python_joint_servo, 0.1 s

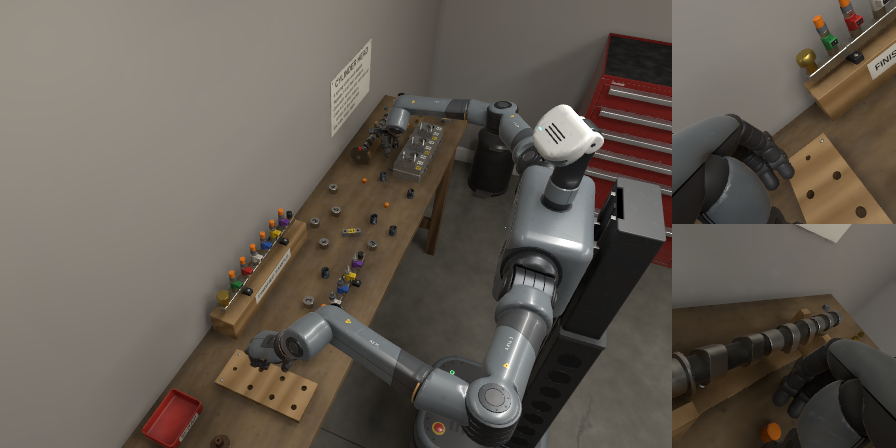R joints 43 76 -48 65 -128 68 -105, 598 -573 32, 0 1 -100, 36 -93 -1, 33, tips 17 22 124, 26 72 125, 6 71 125, -13 40 67. L joints 4 93 -6 108 81 -52 19, 560 464 161, 0 0 -100, -100 7 0, 41, tips 17 -18 124, 26 -75 124, 6 -76 125, -13 -40 67. Torso joints 664. Base. Camera 211 963 1194, 26 -66 -71, -93 -36 0
right.servo_j([0.753, 1.329, -0.843, 1.128, -2.237, 1.183, -1.833])
right.gripper.move(0.033)
right.move_thumb(0.017, 0.022, 0.124)
right.move_index(0.026, 0.072, 0.125)
right.move_middle(0.006, 0.071, 0.125)
right.move_ring(-0.013, 0.040, 0.067)
left.servo_j([0.064, 1.616, -0.096, 1.884, 1.406, -0.907, 0.335])
left.gripper.move(0.041)
left.move_thumb(0.017, -0.018, 0.124)
left.move_index(0.026, -0.075, 0.124)
left.move_middle(0.006, -0.076, 0.125)
left.move_ring(-0.013, -0.040, 0.067)
torso.move(0.664)
base.move(0.000, 0.000, 0.000)

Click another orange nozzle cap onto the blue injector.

right.servo_j([0.749, 1.319, -0.848, 1.119, -2.243, 1.174, -1.828])
right.move_ring(-0.013, 0.041, 0.066)
left.move_middle(0.006, -0.076, 0.124)
left.move_ring(-0.013, -0.040, 0.066)
